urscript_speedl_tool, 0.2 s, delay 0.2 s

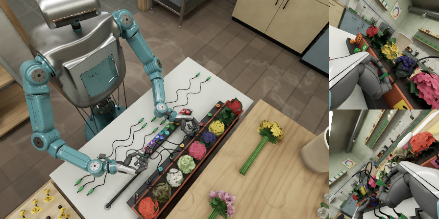R -38 934 288, 73 -3 68, 68 6 -73, 1, tips 19 35 106, 18 57 109, 6 45 63. L 214 1014 437, 46 23 -86, -88 -5 -48, 2, tips 18 -34 106, 20 -57 108, 7 -45 62. Base. Camera 1945, 5 87 50, 100 -5 0

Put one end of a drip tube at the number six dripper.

speedl(in_tool([0.000, 0.000, 0.000, 0.00, 0.00, 0.00]), a=5) # right
rq_move(255) # right
set_thumb([0.000, 0.000, 0.000]) # right
set_index([0.000, 0.000, 0.000]) # right
set_middle([0.000, 0.000, 0.000]) # right
speedl(in_tool([-0.038, -0.003, 0.011, 0.01, 0.01, 0.04]), a=5) # left
rq_move(255) # left
set_thumb([0.000, 0.000, 0.000]) # left
set_index([0.000, 0.000, 0.000]) # left
set_middle([0.000, 0.000, 0.000]) # left
set_base([0.000, 0.000, 0.00])
